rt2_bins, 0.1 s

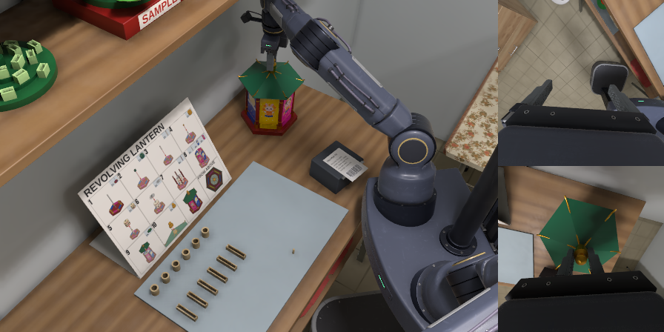R 323 -662 235, 0 0 -100, -42 -91 0, 26. L 373 427 374, 0 0 -100, 0 -100 0, 110. Base. Camera 603 616 1257, -11 -64 -76, -99 15 1

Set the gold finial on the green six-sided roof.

0 128 128 128 128 128 95 254 128 128 128 128 128 128 0 128 128 128
